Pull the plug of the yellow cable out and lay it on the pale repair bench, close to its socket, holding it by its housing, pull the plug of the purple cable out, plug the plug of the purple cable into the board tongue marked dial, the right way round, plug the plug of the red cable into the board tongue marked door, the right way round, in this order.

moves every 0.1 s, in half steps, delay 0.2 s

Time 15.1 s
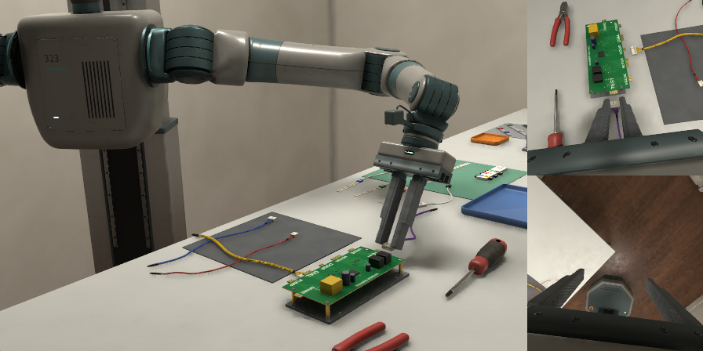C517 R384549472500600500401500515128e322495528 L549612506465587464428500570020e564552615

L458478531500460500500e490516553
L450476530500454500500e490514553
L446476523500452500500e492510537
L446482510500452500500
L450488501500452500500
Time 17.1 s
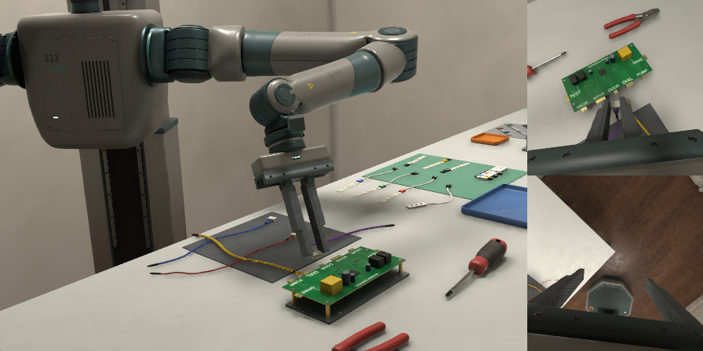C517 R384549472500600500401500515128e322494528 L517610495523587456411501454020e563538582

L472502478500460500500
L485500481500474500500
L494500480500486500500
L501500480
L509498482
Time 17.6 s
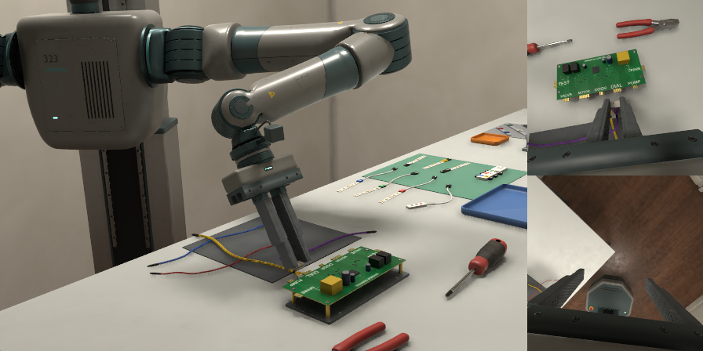C517 R384549471500600500401500515128e322495528 L510612489535587466429501430020e554531559

hold
hold
hold
L498498501
L498498501
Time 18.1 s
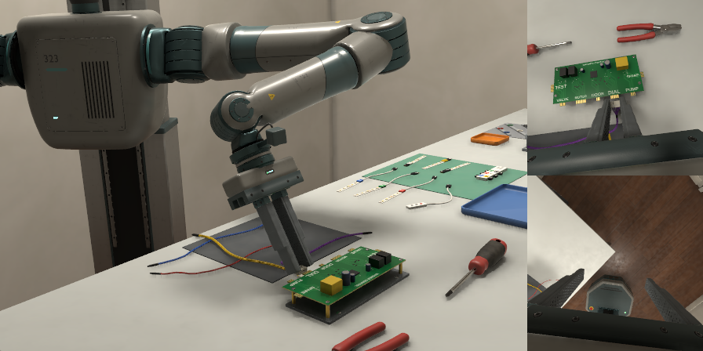C517 R384549472500600500401500515128e322494528 L511612486536587467430501428020e553530557

hold
hold
R498498504 L502496499497498499500
L503496498
L504496495497498499500
L504496495
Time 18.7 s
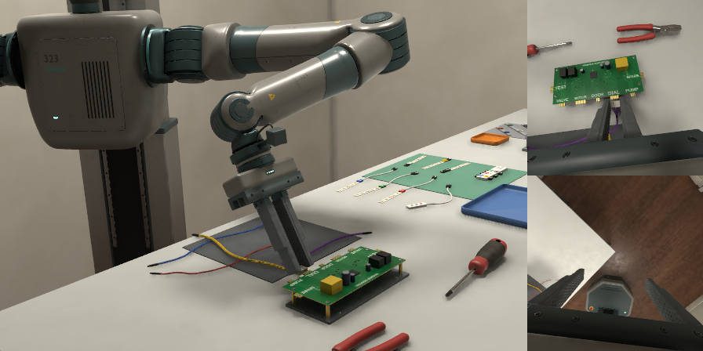C517 R384549472500600500401500515128e322495528 L511612485536587466431501428020e553530557

L505496494
L508498494
L509498492
L512498489
L514498488
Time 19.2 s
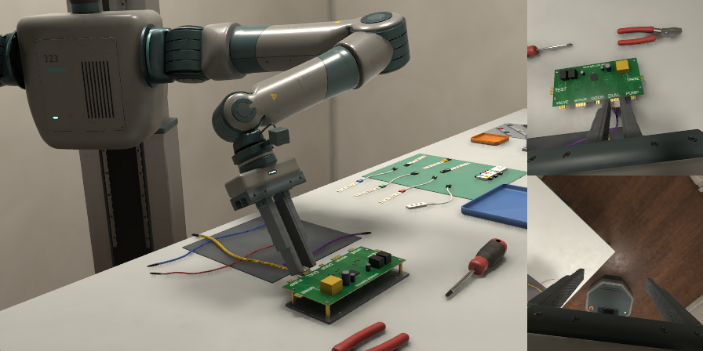C517 R384549472500600500401500515128e322495528 L512612484536587466431500428020e553530557

L515498487
L514498488
L512498489
L507498495
L503498498496498498500
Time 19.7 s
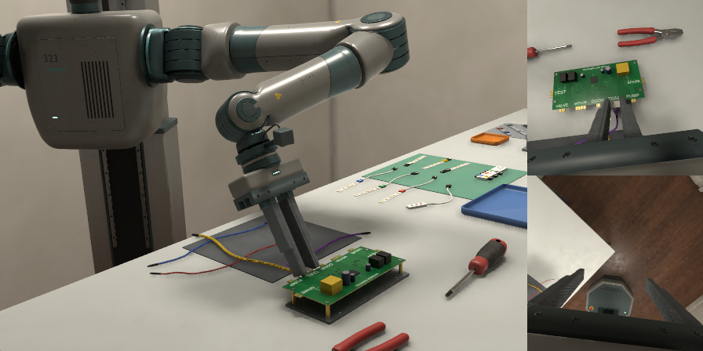C517 R384549472500600500401500515128e322495528 L513612483535587467431501428020e553531557

L500498500
L498498504
L496498505
hold
hold
hold
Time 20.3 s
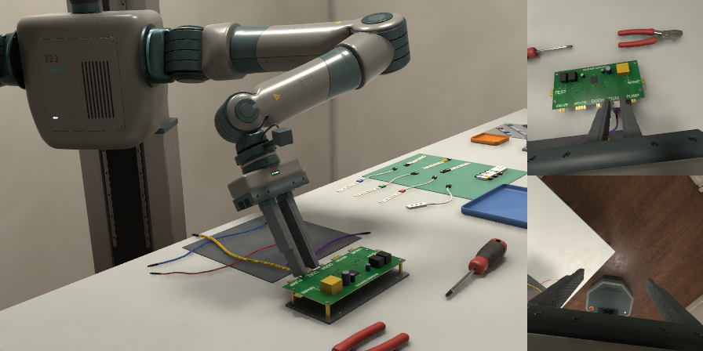C517 R384549472500600500401500515128e322495528 L513612483536587466431500427020e553531557

L498498504500500500511
hold
hold
hold
L498488501
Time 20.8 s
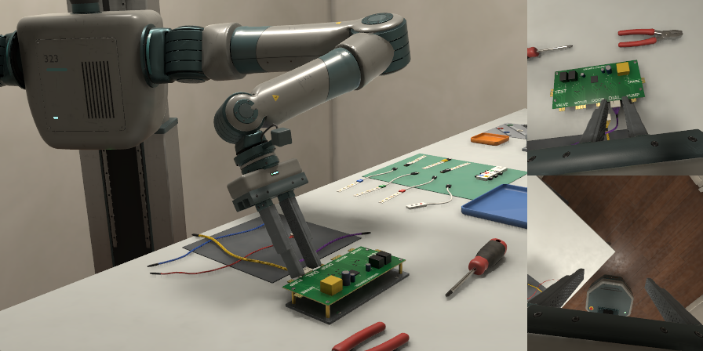C517 R384549472500600500401500515128e322494528 L513612484537586465431500427031e553531557

L497472502503502501500
L496454508506508501500
L495440518514516503500e508482519
L495444528521524502500e508480521
L493462536528532502500
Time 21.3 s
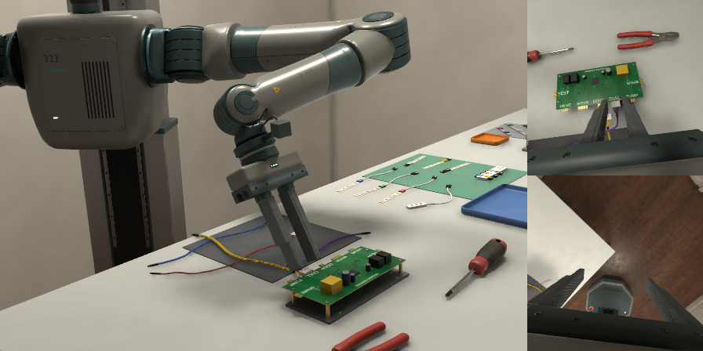C517 R384549472500600500401500515128e322494529 L513608484535587466430501429031e553530558

L495482545531536503500
L493494553533536502500
L494498558533536502497
L493500563534538503500
L494498565534538503500
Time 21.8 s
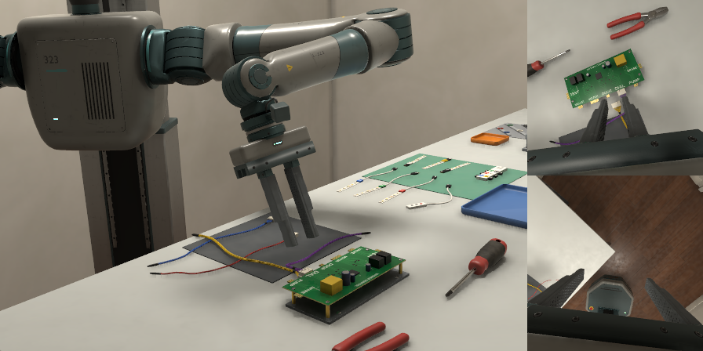C517 R384549472500600500401500515128e322495529 L512602492527593477415512448030e556528564

L494498565532538504500
L493498563532536504500
L494498565534536503500
L496498564533536502500
L496498564533538502500
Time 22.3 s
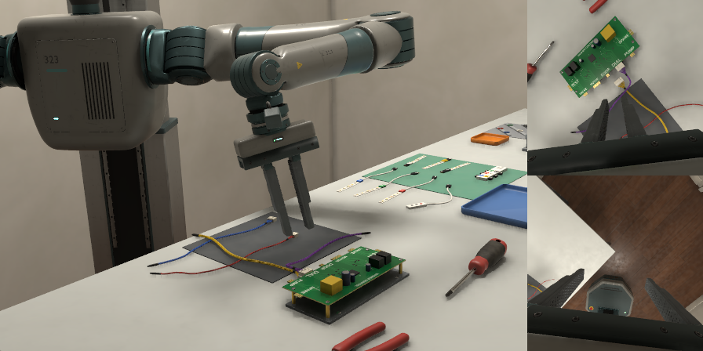C517 R384549472500600500401500515128e322495529 L511602505521597492405519476028e558530568

L496498564533538502500
L496496564534538503500e497490495
L497496566534536503497e499494496
L497496566534536503500e498494494
L497496566534536503500e496494491
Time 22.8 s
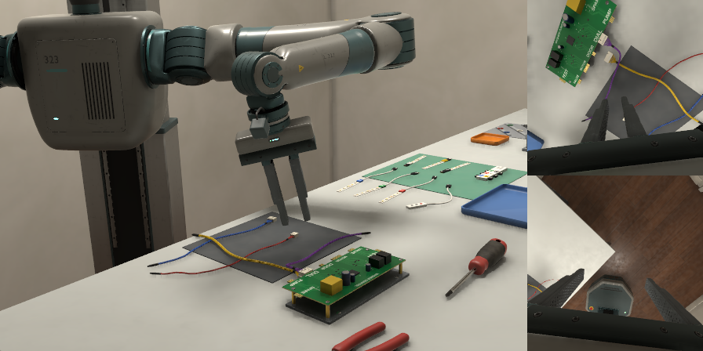C517 R384549472500600500401500515128e322495529 L510602517520598510402519507027e558531569

L497496566534538503500e494494487
L498496560534538503500e494496485
L498496553534538503500
L499502547531536503500
L500514546528532502500
